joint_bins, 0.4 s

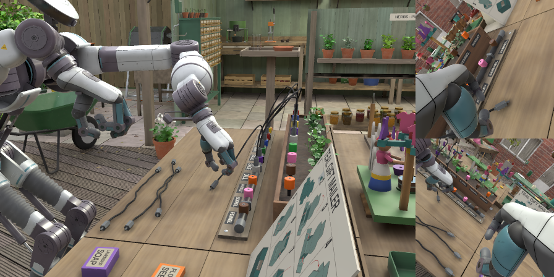R joints 133 95 -80 120 88 -69 16, 598 -497 236, 0 0 -100, 98 17 0, 9, tips 24 37 133, 26 79 135, 9 54 93. L joints 129 14 -102 92 57 -61 51, 805 -172 46, 11 16 -98, -81 58 0, 10, tips 24 -37 133, 26 -80 135, 8 -54 93. Torso joints 287. Base. Camera 1030 -1326 499, -21 94 -28, 98 22 -1

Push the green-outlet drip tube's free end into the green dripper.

127 128 127 128 127 129 128 21 128 128 128 128 128 128 128 128 128 120 118 122 126 114 116 156 20 128 128 128 128 128 128 128 128 128 131 128 128 128
